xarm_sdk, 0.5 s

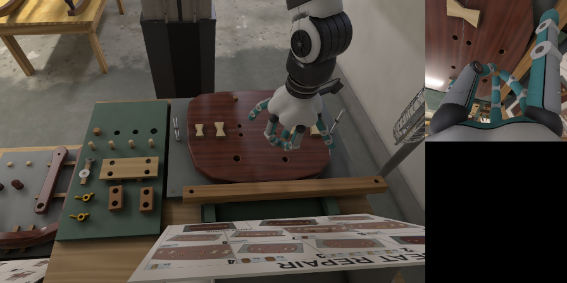R 594 257 963, 0 0 -100, 85 -53 0, 10, tips 0 -12 146, 100 -32 140, 8 11 146, -8 11 146, -90 -29 145. Base. Camera 958 70 1435, -61 4 -79, 6 100 1
arm.set_servo_cartesian([593.5, 256.7, 962.7, -180.0, 0.3, 58.1])
arm.set_gripper_position(55)
arm.move_thumb(0.0, -11.8, 146.4)
arm.move_index(100.1, -32.1, 140.0)
arm.move_middle(8.4, 11.2, 145.9)
arm.move_ring(-8.1, 10.7, 146.4)
arm.move_little(-89.6, -29.2, 144.8)
base.move(0.0, 0.0, 0.0)

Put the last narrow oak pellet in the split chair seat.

arm.set_servo_cartesian([600.2, 277.0, 924.4, -180.0, -0.2, 58.1])
arm.set_gripper_position(0)
arm.move_thumb(0.0, -0.5, 139.8)
arm.move_index(100.8, -32.7, 139.4)
arm.move_middle(1.9, 3.3, 140.2)
arm.move_ring(-2.1, 2.9, 140.8)
arm.move_little(-90.0, -29.4, 144.8)
